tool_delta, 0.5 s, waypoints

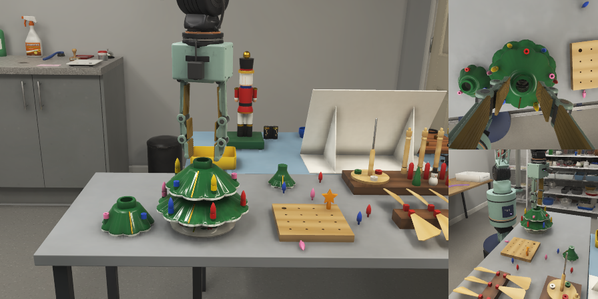R -45 318 1014, 0 100 0, 97 0 -25, 58. Base. Camera 513, 0 30 95, 100 -1 0

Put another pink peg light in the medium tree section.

R572582516500500531467 B500500500
